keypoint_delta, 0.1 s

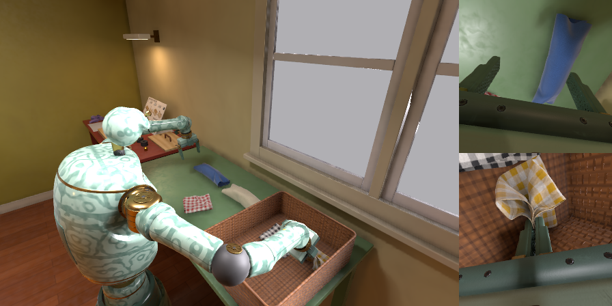R 305 740 677, 48 80 36, 64 -60 49, 3. L -241 653 1367, 11 99 8, 79 -14 60, 103. Base. Camera 819, 0 43 90, 100 0 0

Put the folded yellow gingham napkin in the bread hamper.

R487515489507493508500498503 L500500500 B500500500
